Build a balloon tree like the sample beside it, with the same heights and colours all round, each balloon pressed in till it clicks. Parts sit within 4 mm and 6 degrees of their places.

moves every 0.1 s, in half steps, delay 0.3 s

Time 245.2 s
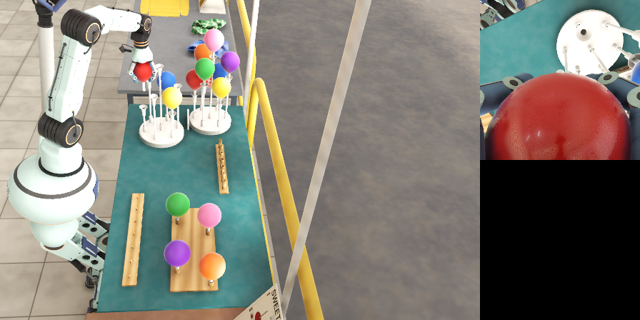C540 R414770694501600499572500570051t500465645i528515645m472516645e381680618

R494582524501494502500
R498564510
R500542503503498500500
R500520500
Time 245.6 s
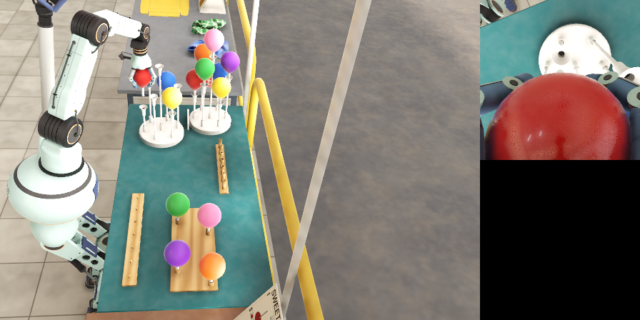C540 R412787703500600500568500573051t500464645i528515645m472516645e384686630

hold
hold
hold
R499518498i494495498m505495499
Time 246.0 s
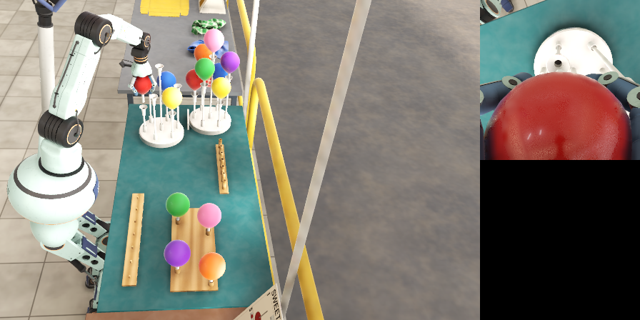C540 R411793704500600501568499574052t500463645i528515645m471516645e385688632

R499536496
R499542496
R500538497
R500532500
R498526501
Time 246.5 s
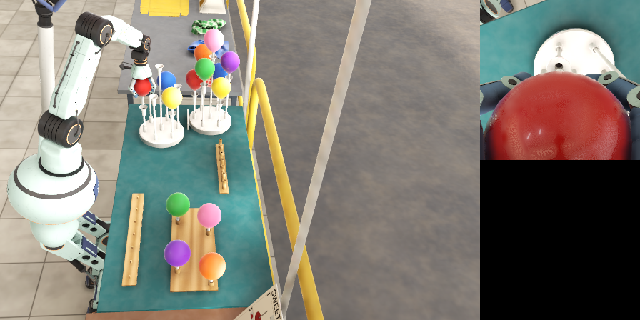C540 R411798703500600501568499574052t500463646i528515645m471516646e386689634

R498522501
R500522500
R499526498
R499532498i493497498m508497498
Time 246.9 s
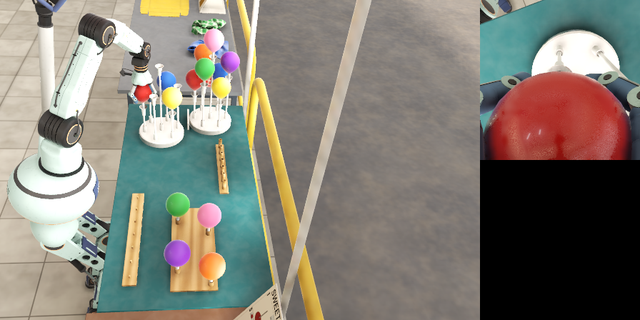C540 R411804703500600501568499574052t500463646i528515645m471515646e387691636

R500530500497500500500
hold
hold
R500528497
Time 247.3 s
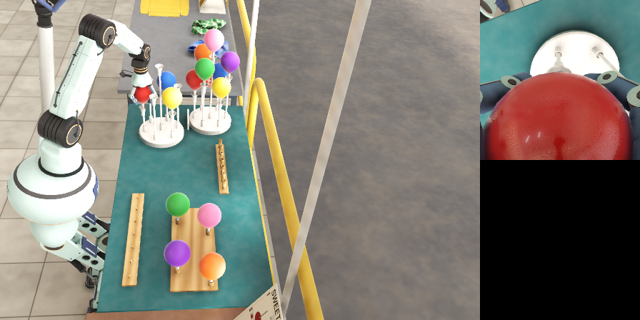C540 R411805704501600502568498574051t500463645i528514645m472515645e387692637

R500526497
R500514497
R499498498
R500486500
R500476500
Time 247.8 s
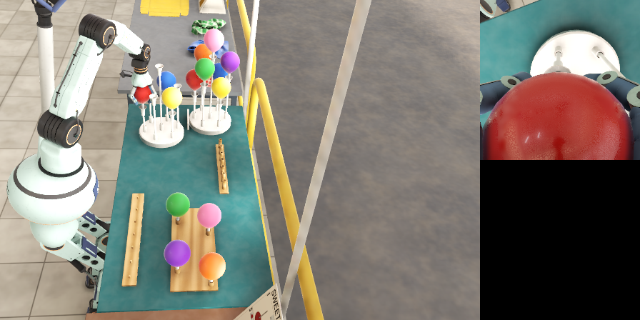C540 R411805703501600501568499574050t500463645i528514645m472515645e387692637

R500480500
hold
hold
hold
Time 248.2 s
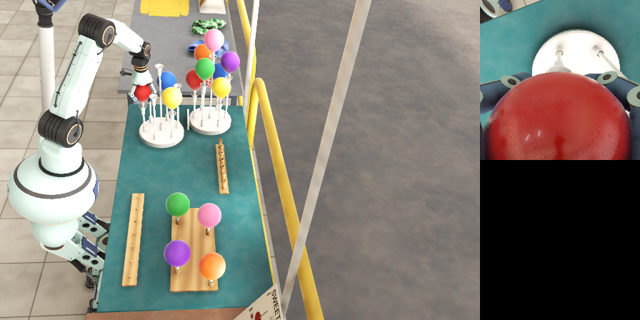C540 R411802703501600501568499574051t500462646i528514645m472515645e387690635

R500498500
R500500500
R500510500503500497500
R501520502503500495500t500505499i495498499m505498499
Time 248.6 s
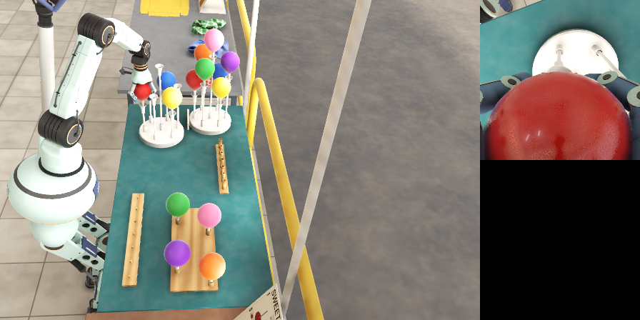C540 R411801703501600500568499574051t500462646i528514645m472515645e387690635

R500516500503500495500t500502500i498499500m502499500
Rt500499500i501501500m499501500
Rt500497500i503502500m497502500
Rt500496500i504503500m496502500
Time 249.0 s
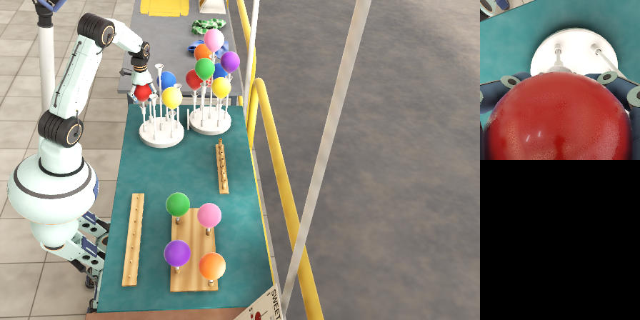C540 R411804704503600502568496574051t500462646i528514645m472515645e386690636

Rt500494500i508506500m492505500
Rt500494500i509507501m492506501
Rt500497500i507505501
Rt500502501i502502501m498502501
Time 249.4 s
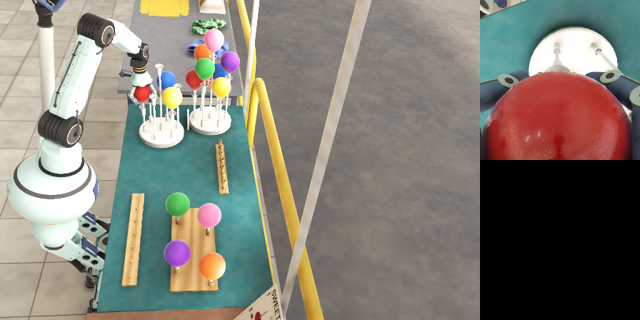C540 R411804704504600503567495574060t500458646i532517645m468517645e386690635

hold
Rt500504500i497499500m502499500
Ri495497499m505497499
Rt500501500i499500500m501500500
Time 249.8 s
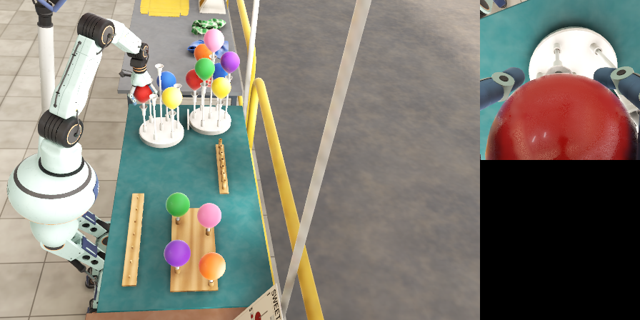C540 R411804704504600503567495574073t500455646i539522646m461522646e386690635

Rt500504500i496498500m504497500
Rt500500501i501500501m499500501
hold
Rt500499500
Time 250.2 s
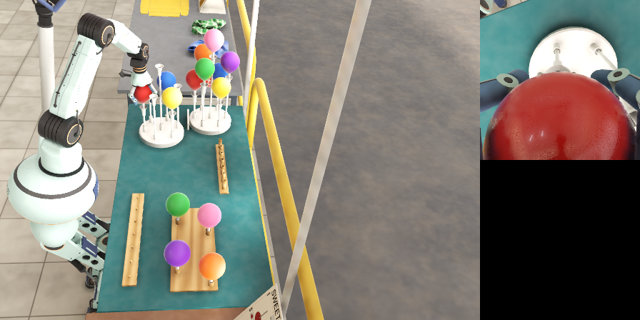C540 R411804704504600503567495574067t500458646i536521646m464521646e386690635

hold
hold
hold
hold
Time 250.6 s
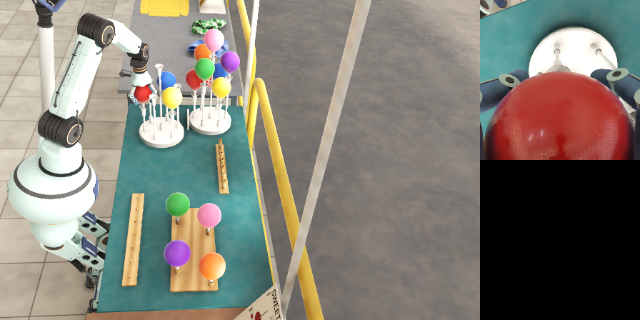C540 R411804704504600503567495574067t500459647i536520647m464520647e386690635

hold
Rt500494500i505503500m495503500
Rt500482500i515509500m485509500
Rt500479500i518511500m482511500
hold
Rm493504499
hold
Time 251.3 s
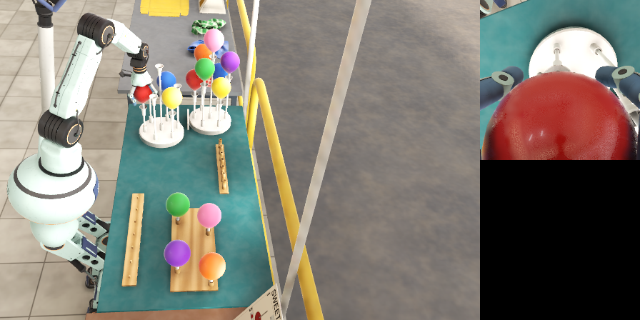C540 R411804704504600503567495574094t500444647i547527647m452527647e386690635

hold
hold
R500496500
R500482500
R500462500
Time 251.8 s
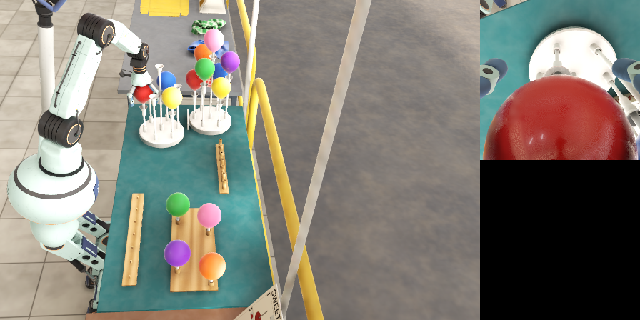C540 R411804704504600503567495574110t500437647i554531647m446531646e386690635

R500444500
R500430500
R500426500
R500428500
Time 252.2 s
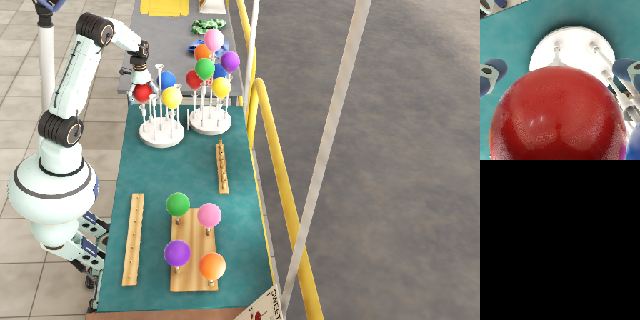C540 R411798704504600503567495574110t500437647i554532647m446531646e385688632

R500440500
R500458500
R501478502
hold
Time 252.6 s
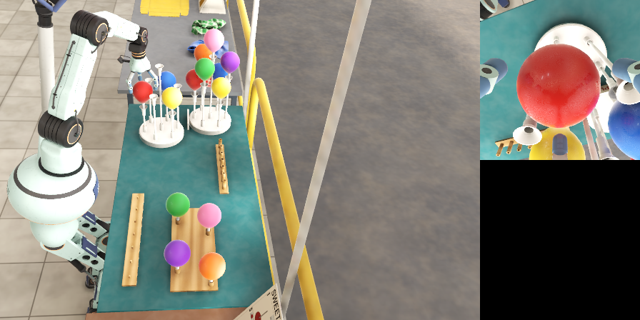C540 R411782704504600503567495574110t500437647i554532647m446531646e382684626

hold
hold
R502486493
R507470483
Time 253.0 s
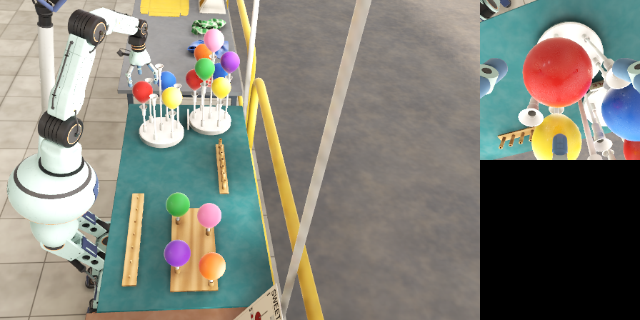C540 R411778704504600503567495574110t500437647i554532647m446531646e382684626

R516464460498498501500
R526470438
R534478420500498500500
R539488408500498500500
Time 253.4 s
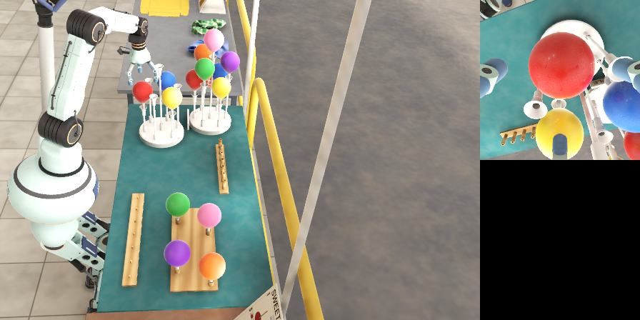C540 R413773699504600502567496574110t500437647i554532647m446531646e381682621

R541496404
R541502404497498500500
R541506404497496500500
R543510403
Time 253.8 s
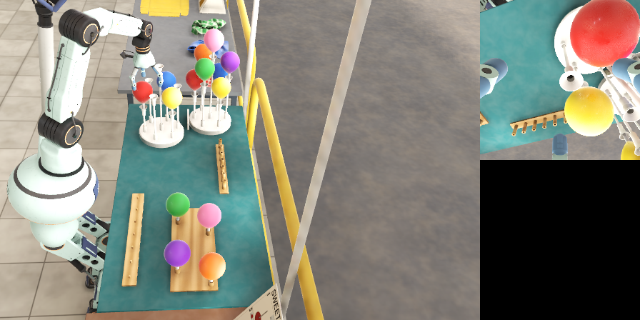C540 R422770680503600503566495575110t500437647i554532647m446531646e379677607

R543512403497498500500
R541512404497496500500
R541514407
R541516404499498498500
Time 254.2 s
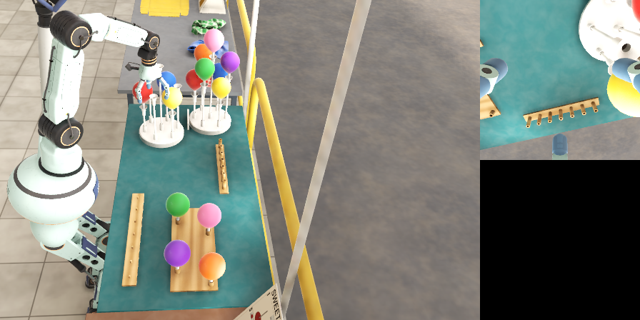C540 R431772658503600502564496576110t500437647i554532647m446531646e376674598

R543516403497496500500
R543518405497496500500
R543520405497496500500
R543520405
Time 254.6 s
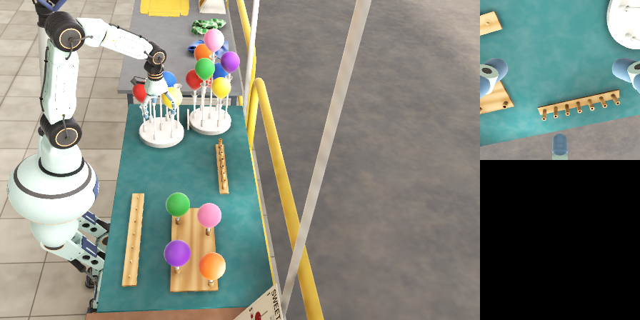C540 R440775637503600502562497578110t500437647i554532647m446531646e373673593

R541520404497496500500
R541522404
R544522404499496498500
R544522404
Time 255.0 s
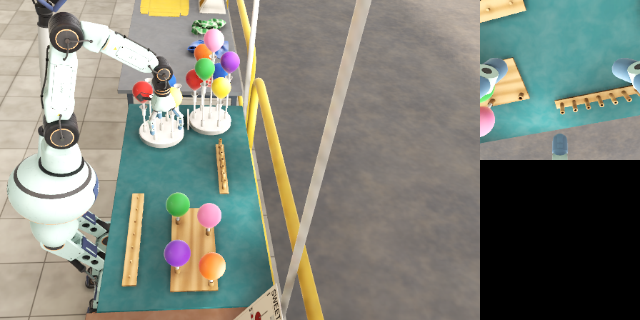C540 R449779616502600501560498580110t500437647i554532647m446531646e375674593

R544522404497496500500
R544524404
R543524405497496500500
R543524405
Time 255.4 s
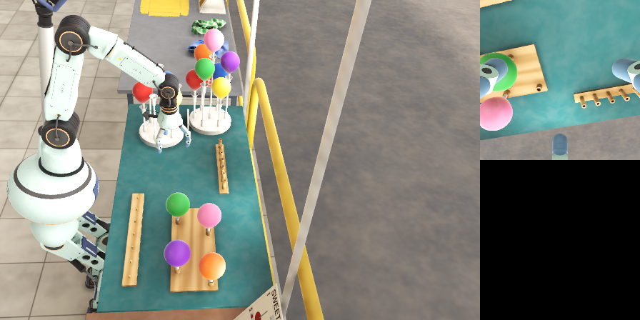C540 R458784594502600501558498582110t500437647i554532647m446531646e383676592

R543524405497496500500
R544526404
R543526405498498501500
R543526405498496501500
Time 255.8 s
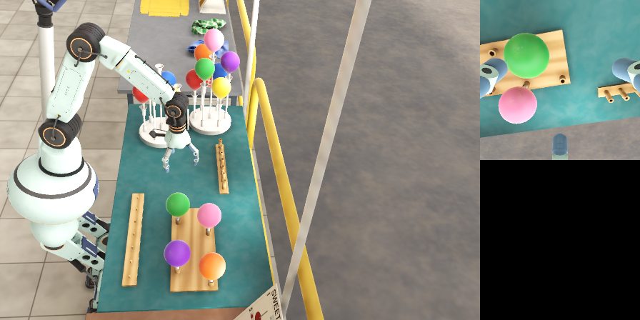C540 R467789573502600501555499583110t500437647i554532647m446531646e394680587

R544526404
R543526403499496498500
R543526405
R543526405497498500500
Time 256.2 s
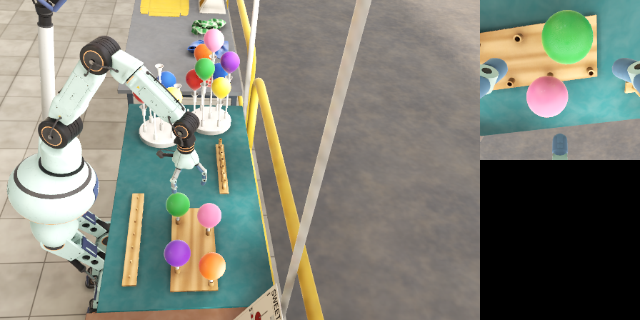C540 R476795552500600501553499585110t500437647i554532647m446531646e407687578

R543526405497498500500
R543526405499496498500
R541526407
R541526404497498500500
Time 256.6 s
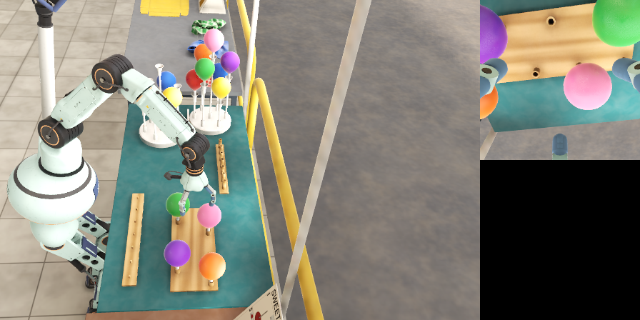C540 R485800531500600500551500586110t500437647i554532647m446531646e417697567

R543526405497498500500
R541526407499498498500
R538524412499498498500
R534520420499498498500
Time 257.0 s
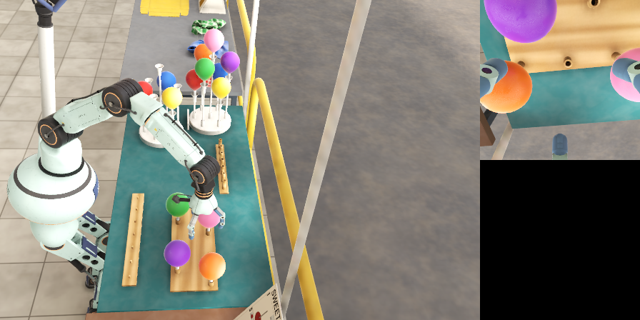C540 R494806510500600500550501587110t500437647i554532647m446531646e426712554

R525516444
R517510464
R508504482
hold
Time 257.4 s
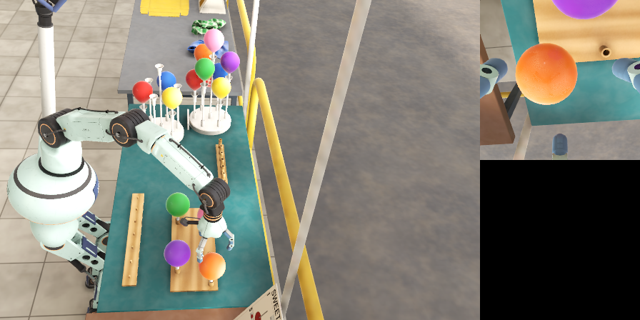C540 R501810493500600500548500588110t500437647i554532647m446531646e432731543

hold
hold
R503522500
R503548500
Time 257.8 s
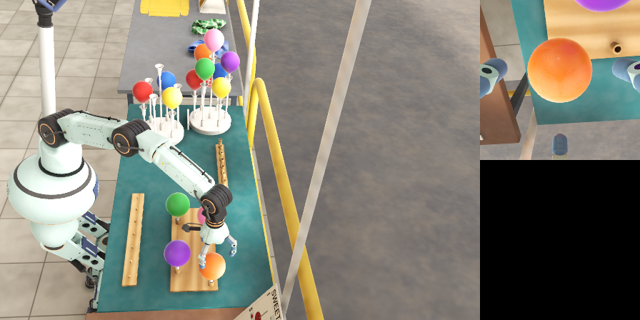C540 R502811491500600499548501587110t500437647i554532647m446531646e432734541

R502572499
R500586500t500507500i497498500m505497500
R500590500
R500584500i497498500m505497500
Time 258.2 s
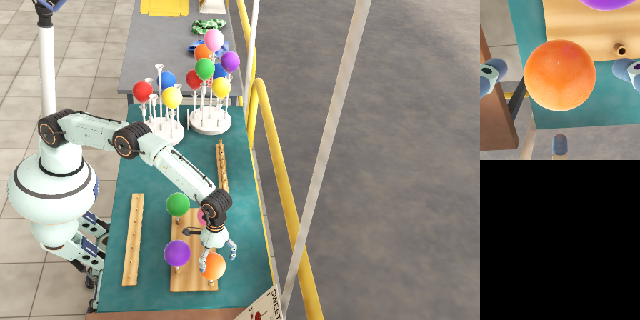C540 R503820491500600499548501587110t500437647i554532647m446531646e433738540

R500564500i497498500m505497500
R501542502i497498500m505497500
R501520502i497498500m505497500
R500506500t500502500i496498500m505497500
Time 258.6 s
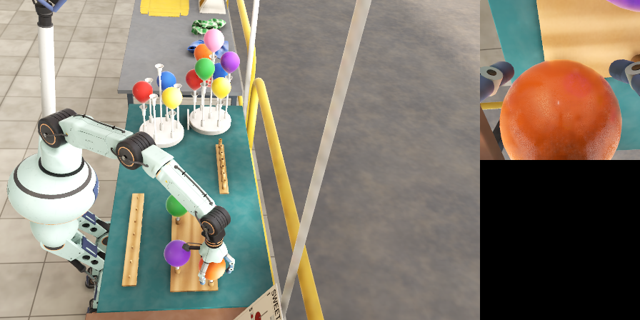C540 R503838491500600499548501588099t500444647i551530647m451528646e435748539

Rt500503500i496498500m505497500
Rt500503500i496498500m505497500
Rt500503500i496498500m504498500
Rt500503500i496498500m504498500
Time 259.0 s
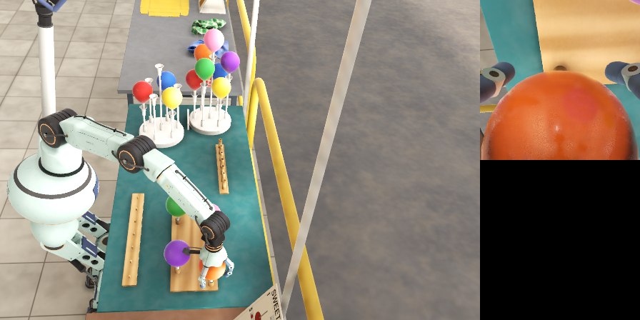C540 R503840491500600499548501588090t500445647i547527647m457525646e436749539

Rt500504500i496498500m504498500
Rt500505500i496498500m504498500
Rt500505500i496497500m504498500
Rt500505500i496497500m504498500
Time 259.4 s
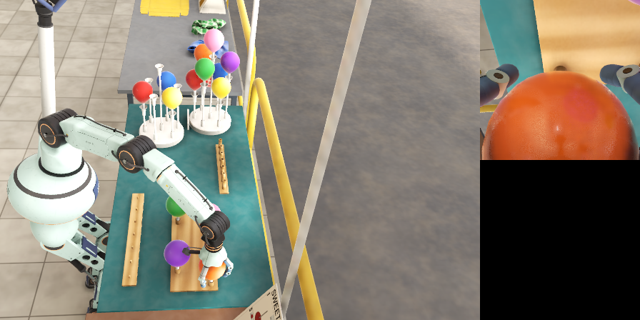C540 R503840491500600499548501588081t500449647i543525647m461522646e435749539

Rt500505500i496497500m504497500
Rt500505500i495497500m504497500
Rt500505500i495498500m504497500
Rt500505500i495498500m504498500
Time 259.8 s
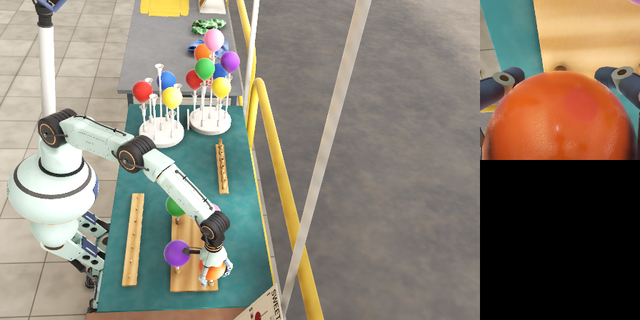C540 R503840491500600499548501588070t500455647i539522647m466520646e435749539

Rt500505500i495497500m504498500
Rt500501500i499499500m500501500
Rt500503499i496497499m503498499
Rt500506499i492496498m508495498
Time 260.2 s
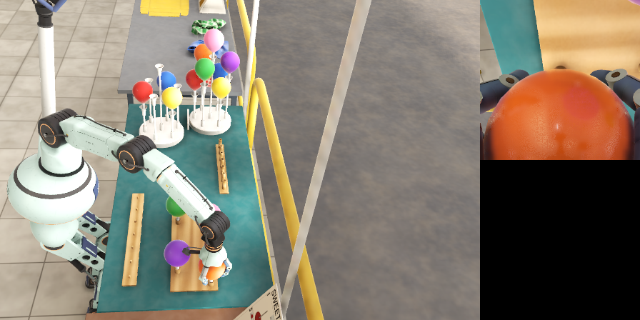C540 R503840491500600499548501588059t500460647i534520647m470517646e435749539

Rt500509498i489494497m511493497
Ri492496498
R500496500t500508498
R500480500
R500460500
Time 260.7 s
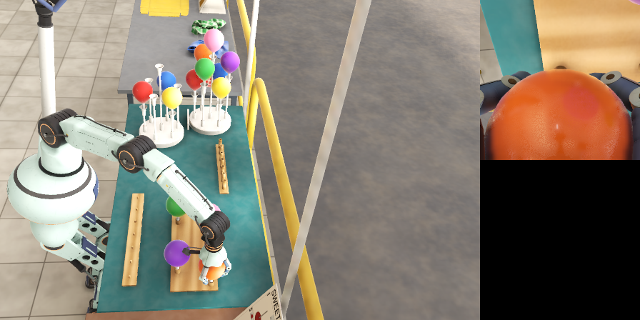C540 R503840491500600499548501588053t500463646i529517646m472516646e435749539

R500444500t500506499m508494497
R500434503500498500500
R494424511
R486418523500496500500
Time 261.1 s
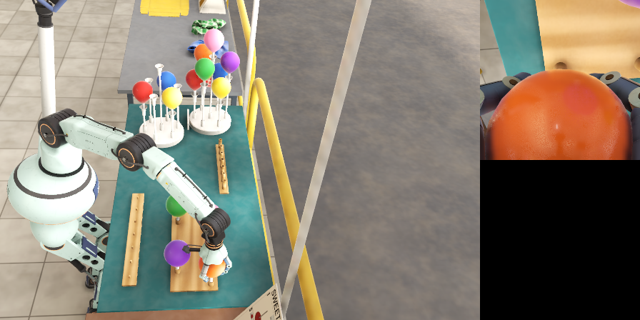C540 R503834491500600499548501588051t500464646i529517646m473516646e435744539

R477416544500494500500
R467422563500494500500
R459432575501494502500
R454440582501492502500
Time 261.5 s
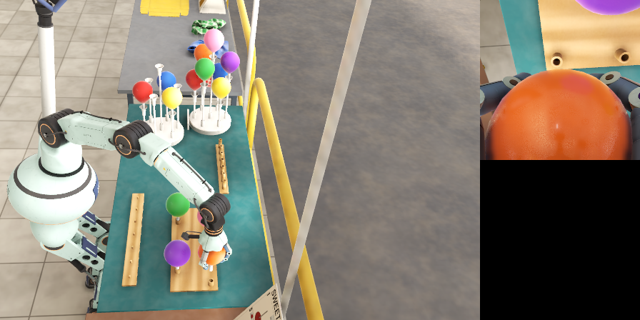C540 R501817494501600499546501589051t500464646i529517646m473516646e431727545

R454450584501492502500
R452454589501492502500
R452460591501492502500
R452464591501492502500m508493497
